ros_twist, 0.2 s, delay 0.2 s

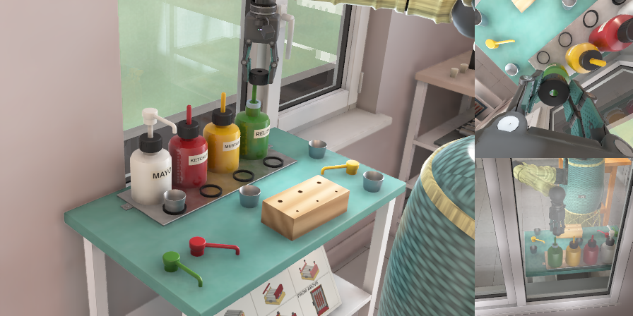R 857 -154 243, -1 0 -100, 68 74 -1, 48. Camera -298 719 751, 72 -51 -46, -56 -83 5

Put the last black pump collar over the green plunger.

twist: {linear: {x: 0.005, y: 0.003, z: -0.001}, angular: {x: 0.00, y: 0.00, z: 0.00}}
gripper: {position: 0.042}
